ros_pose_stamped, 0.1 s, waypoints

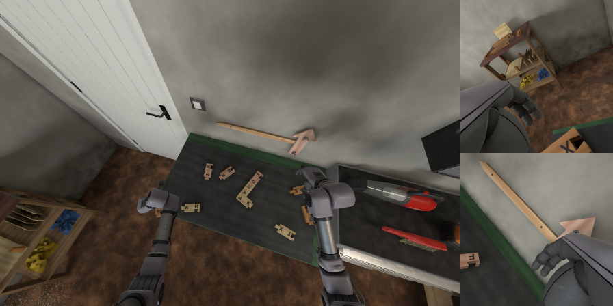R 430 -330 1151, 0 0 -100, 100 0 0, 65, tips 15 6 124, 24 87 126, 5 87 125, -11 40 66, -27 37 60. L 358 421 971, 0 0 -100, 7 -100 0, 56, tips 15 -12 125, 24 -83 126, 5 -83 125, -11 -40 61, -27 -38 56. Base. Head 0 63. Camera 223 0 1846, 45 0 -89, 0 -100 0
right_pose: {position: {x: 0.4295, y: -0.3304, z: 1.1510}, orientation: {x: 0.706, y: 0.708, z: 0.002, w: 0.000}}
right_gripper: {position: 0.0654}
right_thumb: {thumb_x: 0.0146, thumb_y: 0.0065, thumb_z: 0.1244}
right_index: {index_x: 0.0241, index_y: 0.0869, index_z: 0.1257}
right_middle: {middle_x: 0.0050, middle_y: 0.0868, middle_z: 0.1254}
right_ring: {ring_x: -0.0113, ring_y: 0.0401, ring_z: 0.0657}
right_little: {little_x: -0.0270, little_y: 0.0375, little_z: 0.0595}
left_pose: {position: {x: 0.3580, y: 0.4213, z: 0.9707}, orientation: {x: 0.999, y: 0.037, z: -0.002, w: 0.001}}
left_gripper: {position: 0.0563}
left_thumb: {thumb_x: 0.0148, thumb_y: -0.0116, thumb_z: 0.1245}
left_index: {index_x: 0.0237, index_y: -0.0827, index_z: 0.1257}
left_middle: {middle_x: 0.0050, middle_y: -0.0830, middle_z: 0.1253}
left_ring: {ring_x: -0.0114, ring_y: -0.0403, ring_z: 0.0610}
left_little: {little_x: -0.0272, little_y: -0.0381, little_z: 0.0559}
base: {forward: 0.0000, left: 0.0000, turn_left: 0.000}
head: {pan: -0.001, tilt: 1.099}

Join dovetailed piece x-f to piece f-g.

right_pose: {position: {x: 0.4295, y: -0.3303, z: 1.1510}, orientation: {x: 0.703, y: 0.711, z: 0.002, w: 0.000}}
right_thumb: {thumb_x: 0.0148, thumb_y: 0.0063, thumb_z: 0.1244}
right_index: {index_x: 0.0242, index_y: 0.0870, index_z: 0.1257}
right_middle: {middle_x: 0.0050, middle_y: 0.0867, middle_z: 0.1254}
right_ring: {ring_x: -0.0114, ring_y: 0.0401, ring_z: 0.0658}
right_little: {little_x: -0.0270, little_y: 0.0375, little_z: 0.0584}
left_pose: {position: {x: 0.3561, y: 0.4203, z: 0.9667}, orientation: {x: 0.999, y: 0.040, z: 0.001, w: 0.001}}
left_gripper: {position: 0.0651}
left_thumb: {thumb_x: 0.0148, thumb_y: -0.0071, thumb_z: 0.1245}
left_index: {index_x: 0.0244, index_y: -0.0876, index_z: 0.1257}
left_middle: {middle_x: 0.0050, middle_y: -0.0872, middle_z: 0.1253}
left_ring: {ring_x: -0.0115, ring_y: -0.0398, ring_z: 0.0652}
left_little: {little_x: -0.0272, little_y: -0.0381, little_z: 0.0589}
base: {forward: 0.0000, left: -0.0001, turn_left: 0.000}
head: {pan: 0.010, tilt: 1.100}
